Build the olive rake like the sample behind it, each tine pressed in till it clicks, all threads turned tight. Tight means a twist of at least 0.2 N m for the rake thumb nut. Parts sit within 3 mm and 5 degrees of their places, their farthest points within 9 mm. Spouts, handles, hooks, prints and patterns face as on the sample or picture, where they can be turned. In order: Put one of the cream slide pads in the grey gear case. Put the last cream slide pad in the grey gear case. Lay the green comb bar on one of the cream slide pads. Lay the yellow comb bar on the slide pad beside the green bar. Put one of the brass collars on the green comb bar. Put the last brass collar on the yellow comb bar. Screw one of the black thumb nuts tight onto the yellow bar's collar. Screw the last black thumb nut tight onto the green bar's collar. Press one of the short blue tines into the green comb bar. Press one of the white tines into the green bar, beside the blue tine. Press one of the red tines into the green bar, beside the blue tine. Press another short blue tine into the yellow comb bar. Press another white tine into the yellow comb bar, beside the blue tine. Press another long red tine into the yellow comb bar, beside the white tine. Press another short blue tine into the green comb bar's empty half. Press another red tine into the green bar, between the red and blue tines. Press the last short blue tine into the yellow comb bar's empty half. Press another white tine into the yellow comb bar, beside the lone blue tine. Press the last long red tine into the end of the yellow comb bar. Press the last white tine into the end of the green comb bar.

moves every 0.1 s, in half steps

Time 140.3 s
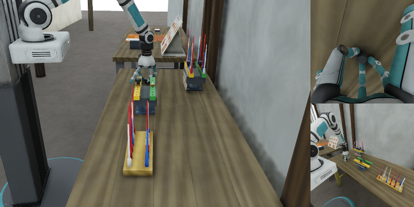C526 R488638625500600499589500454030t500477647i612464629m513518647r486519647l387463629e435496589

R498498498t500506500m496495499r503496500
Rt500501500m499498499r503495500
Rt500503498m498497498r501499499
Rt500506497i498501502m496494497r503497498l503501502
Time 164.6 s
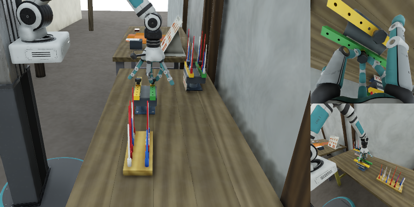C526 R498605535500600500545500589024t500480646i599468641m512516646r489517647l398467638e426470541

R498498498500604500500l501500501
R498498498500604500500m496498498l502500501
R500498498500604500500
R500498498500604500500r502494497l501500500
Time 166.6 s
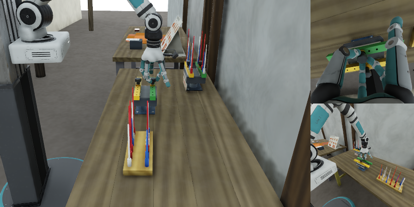C526 R498606535499600500405499468024t500480646i597468642m511516646r488517647l407470643e427471541

R498498500500552498500
R498498500500520500500t500505497r502493497
hold
R500498498500500500500
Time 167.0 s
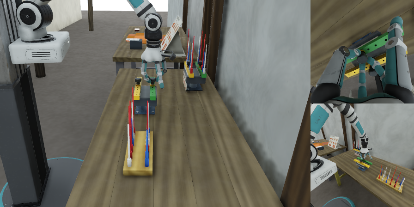C526 R498606535500600500400500491024t500480646i597468642m511516646r488517647l407470643e427470541

Rt500505498i504499497m497498499r502494498
R498498500500498500500t500502499i502499499m499499499r501497499
R498498500500492500500t500499500i501500500m501500500r501500500
R498498500500472500500r500501500
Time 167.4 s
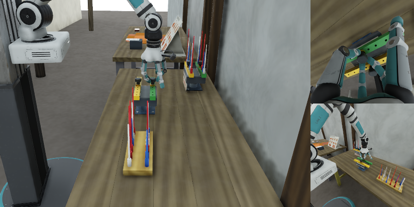C526 R498606535500600500401500488025t500479646i598468641m512517646r488517647l407470643e427471541

R498498498500448500500t500499500m501501500
R498498498500424500500r499501500
R498498498500408500500t500498500i503499498m502502500r498502500l497499499
R498500500500400500500t500497500r498503500
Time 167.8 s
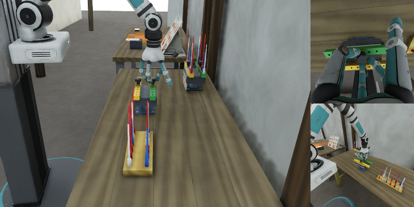C526 R498606535499600500421499439029t500478646i596469642m513518646r487519647l406470643e427470541

R498500500500398500500i507498495l491497494
R498498498502396500500i511496491m501501500l488496491
R498498498502396500500i509497493l488496491
R498498498500398500500r500500499
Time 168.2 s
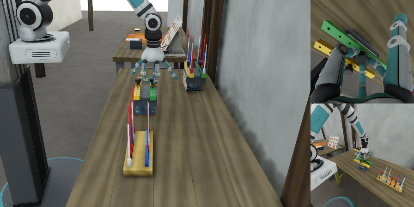C526 R498606535500600500477500403033t500475646i602467638m514520647r485521647l397466636e427470541

R500498500500398500500i510497491l495498497
R500498500500398500500i508497493l496499497
R498500498500398500500i507498494l497499497
R498498498500398500500i504499496
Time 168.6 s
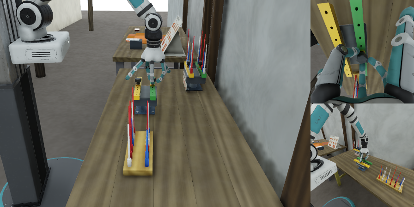C526 R498606535500600500552500415033t500475646i610464632m514520647r485520646l389464631e427470541

R498498500500398500500
R498498500500398500500i502499498
R498498498500398500500i502499498l499500500
R498498498500398500500i504499497
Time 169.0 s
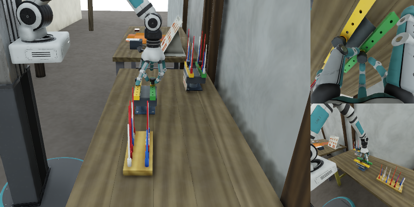C526 R498606535500600499597500476033t500475646i611464631m514520647r485521646l388464629e426470541

R498498498500396500500i501500499
R498498500500396500500
R498500500500398500500i500500499
R500500500500398500500i502499498
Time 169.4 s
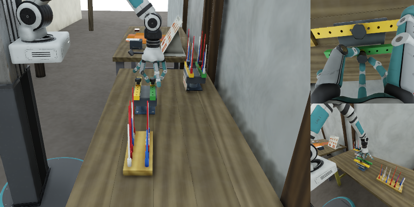C526 R498606535500600500580500560033t500475646i611464631m514520647r485521646l387464629e426470541

R500498498500398500500i503499497
R498498498500398500500
R498498498500398500500i502499498
R498498500500398500500
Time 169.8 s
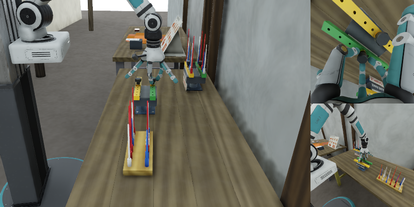C526 R498606535500600500515500599033t500475646i612464630m514520647r485521646l387464629e427470541

R498498500500398500500
R498498498500398500500
R498498498500398500500
R498498498500398500500
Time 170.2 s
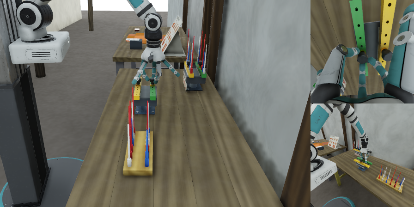C526 R498606535500600500449500586033t500475646i613463629m514520647r485521646l387464629e427470541

R498498500500404500500i499500500
R498498500500416500500
R498498498500440500500
R498498498500472500500
